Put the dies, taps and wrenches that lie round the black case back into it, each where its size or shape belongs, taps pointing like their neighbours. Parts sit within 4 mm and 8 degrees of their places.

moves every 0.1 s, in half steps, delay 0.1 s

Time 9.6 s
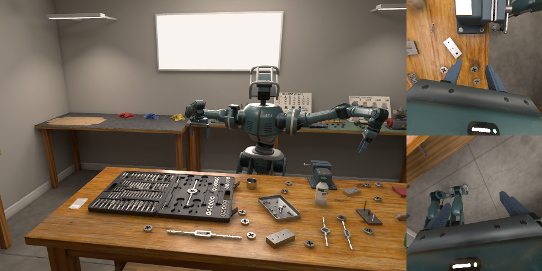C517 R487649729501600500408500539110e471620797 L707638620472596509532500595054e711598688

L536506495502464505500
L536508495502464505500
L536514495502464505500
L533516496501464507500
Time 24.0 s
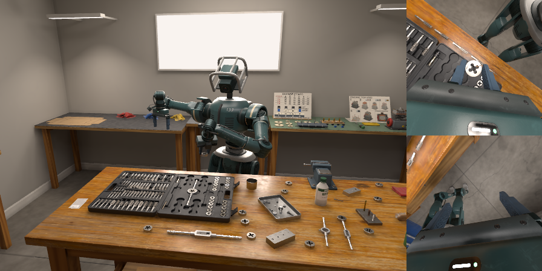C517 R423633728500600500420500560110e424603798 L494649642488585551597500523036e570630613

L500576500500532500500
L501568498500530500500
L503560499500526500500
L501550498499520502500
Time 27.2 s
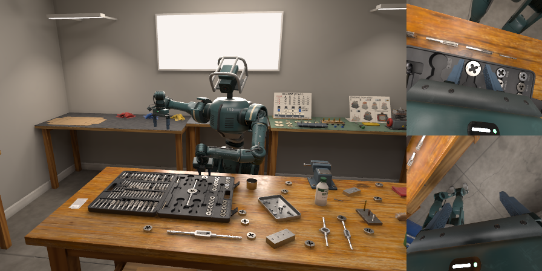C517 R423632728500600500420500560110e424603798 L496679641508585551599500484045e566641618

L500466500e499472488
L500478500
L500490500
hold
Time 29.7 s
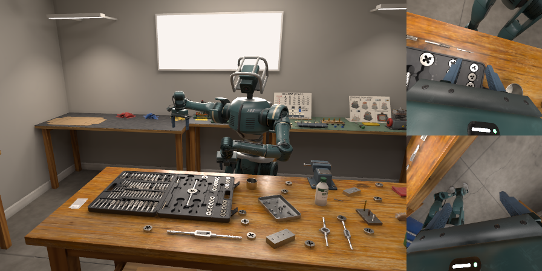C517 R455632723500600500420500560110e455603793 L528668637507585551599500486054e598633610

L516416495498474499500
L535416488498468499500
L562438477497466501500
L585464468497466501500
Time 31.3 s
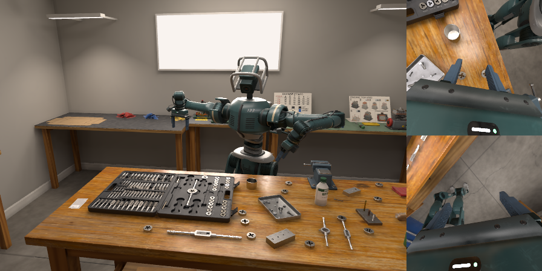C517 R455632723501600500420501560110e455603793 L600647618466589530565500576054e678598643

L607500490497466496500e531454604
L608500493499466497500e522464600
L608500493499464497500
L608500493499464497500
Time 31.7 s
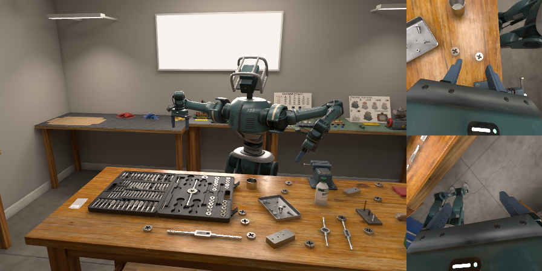C517 R455632723501600500420501560110e455603793 L623647616460590518542500591054e685588666

L608500493499466497500
L609500496499466497500
L610502498500464496500
L610502498500464496500
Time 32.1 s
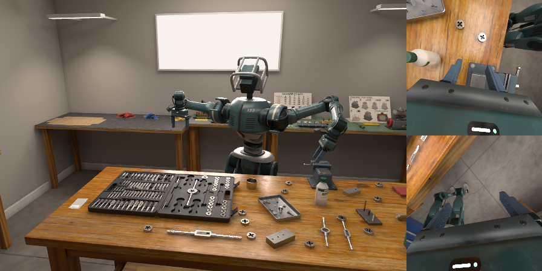C517 R455632723501600500420501560110e455603793 L647647615458591507517500599054e686584682

L610500498500464496500
L609500500500464496500
L609500500502466496500e500506522
L611502501502466496500
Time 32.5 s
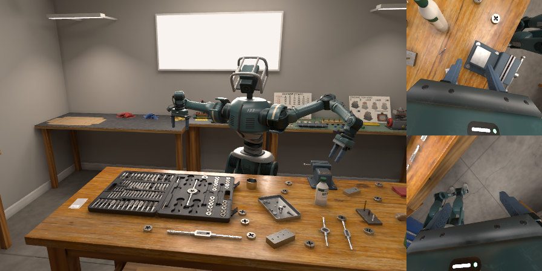C517 R455632723501600500420501560110e455603793 L671647615460592496489500599054e685582691

L611502501500464496500
L610500503500464496500
L610500503502464496500
L612502504502464496500
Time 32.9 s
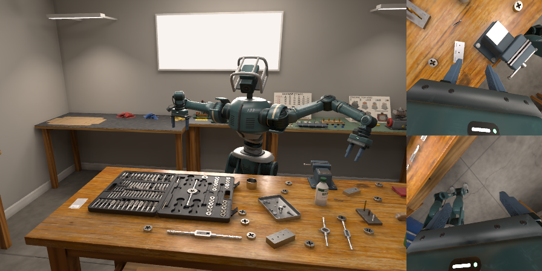C517 R455632723501600500420501560110e455603793 L695647616465593486463500593054e685584692

L612502504502464496500
L612502504502464496500
L610504503502464496500
L608510502502464496500
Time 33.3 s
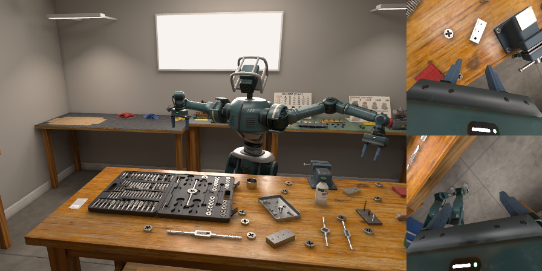C517 R455632723501600500420501560110e455603793 L720647617471593479439500580054e687587687

L598532501502464496500
L582554500502464496500
L549574500501466498500
L519584498501470498500
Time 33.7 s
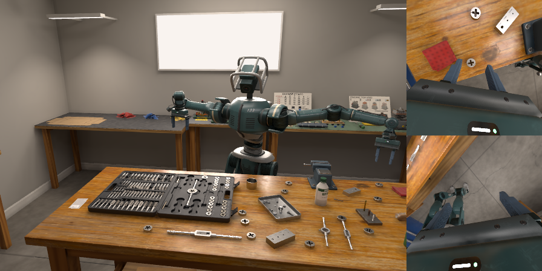C517 R455632723501600500420501560110e455603793 L740658618480594472418500558054e689599676

L504582497504474497500
L499570497504478497500
L498558499501484498500
L500546500500488500500e500512500
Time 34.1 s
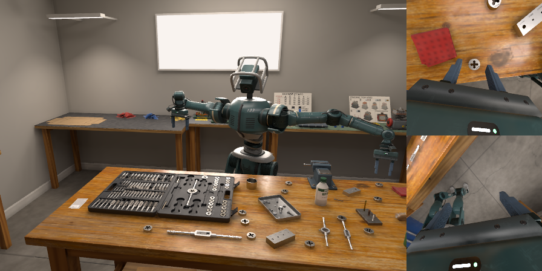C517 R455632723501600500420501560110e455603793 L740672618485595471411500545054e689604678

L500534500e497508496
L500522500501496498500e501506498
L500512500e502504501
L500504500500500500500e500504500
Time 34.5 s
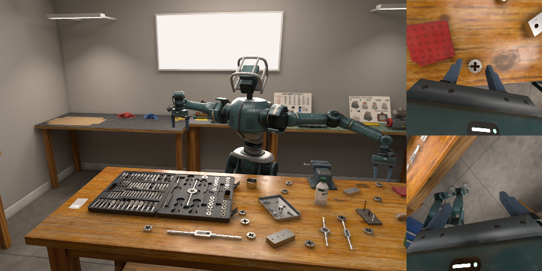C517 R455633723500600500420500560110e455603793 L740679618487595470408500540054e689606678

L500500500
hold
hold
hold
L495514502
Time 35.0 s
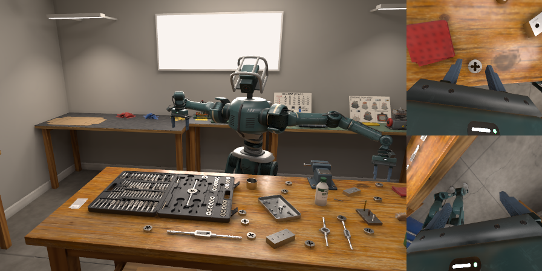C517 R455632723501600500420500560110e455603793 L740679618487595470409500540054e689607678

L489526504
L492526503
L496520500
L498518499
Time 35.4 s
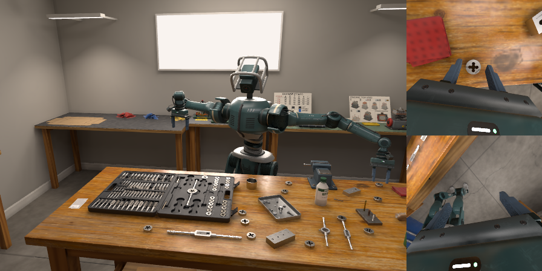C517 R455632723500600500420500560110e455603793 L739683619487595470409500540054e690608679

L501516498
L501510498
L500504500
hold
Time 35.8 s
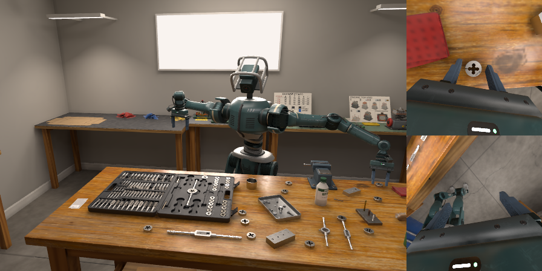C517 R455632723500600500420500560110e455603793 L739686618487595470409500540054e689610678

L500500500500500500475
L500500500
hold
hold
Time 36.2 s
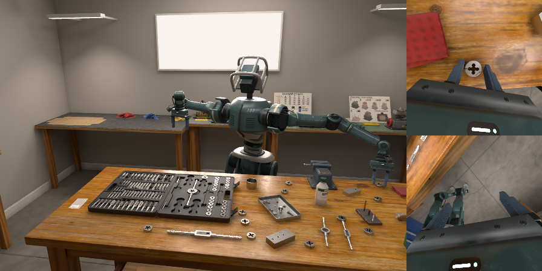C517 R455632723500600500420500560110e455603793 L739686618487595470409500540040e689610678

hold
hold
hold
L500500500500500500490
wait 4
L500484500
L500466500500502500500
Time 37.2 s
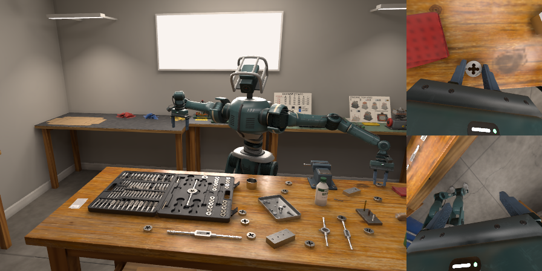C517 R455632723500600500420500560110e455603793 L739686618487595470409500541037e689610678

L499444502500506500500
L499426502500510500500
L494408499500518500500
L481404497500526500500
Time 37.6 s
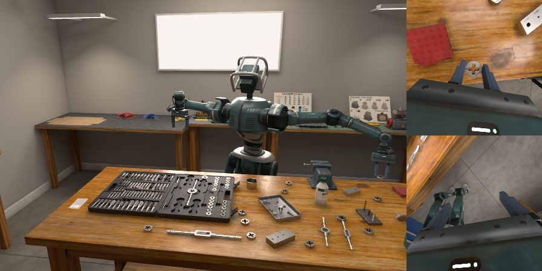C517 R455632723500600500420500560110e455603793 L738673618486595471411500546037e690604680

L450422493500530500500
L417446488499530502500e491446536
L395472486499530502500e490452538
L390490484499530502500
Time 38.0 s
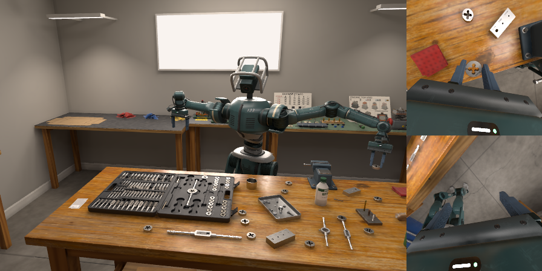C517 R455632723500600500420500560110e455603793 L725658617480595475423500564037e688593685

L388498483500530500500
L390500484500530500500
L389500486499530502500
L388500487501530503500
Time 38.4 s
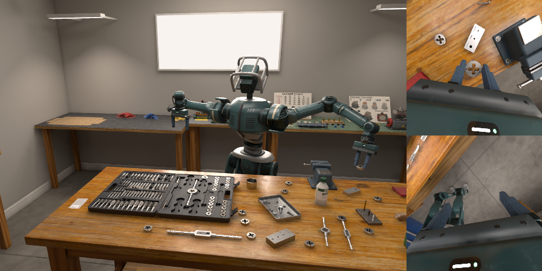C517 R455632723500600500420500560110e455603793 L701657613475595480440501580037e686586690

L390500488502530501500
L391498486499530502500
L390498488499530502500
L390500488500530500500
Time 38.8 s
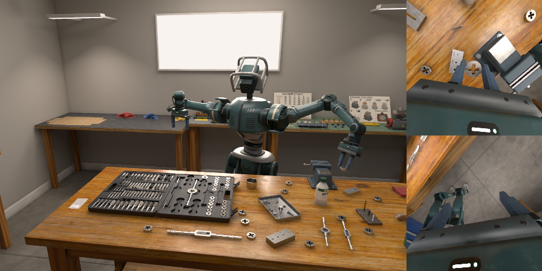C517 R455632723500600500420500560110e455603793 L677657610471595487460500592037e685583689

L390500488500530500500
L389498490499530502500
L390498493499530502500
L392498494500530500500
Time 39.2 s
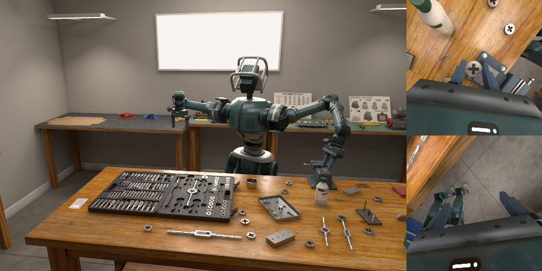C517 R455632723500600500420500560110e455603793 L653657608469595494482500598037e685581682

L391500495500530500500e499516439
L388500496502530501500
L391500495501530503500
L391500495499530502500
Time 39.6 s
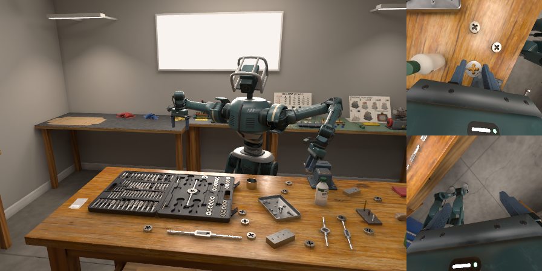C517 R455632723500600500420500560110e455603793 L629657606468595502505500600037e685584669

L389498499500530500500
L390498502500528500500
L392500502500528500500
L391500504500530500500
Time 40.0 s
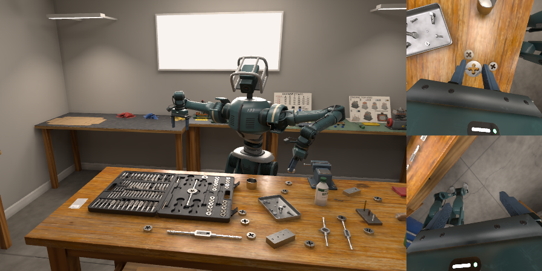C517 R455632723500600500420500560110e455603793 L605657606469595509526500596037e681592650

L391500504500530500500
L391500504499530502500
L391500504499530502500
L390498506500530500500e398574421
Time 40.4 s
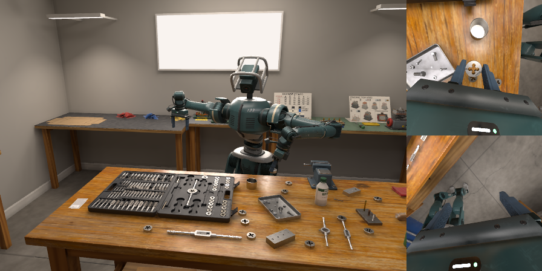C517 R455632723500600500420500560110e455603793 L581657606472595515547500588037e669609629

L391500509500530500500e389560432
L391500509500530500500e385546443
L392500511500528500500e384534454
L392500511499528502500
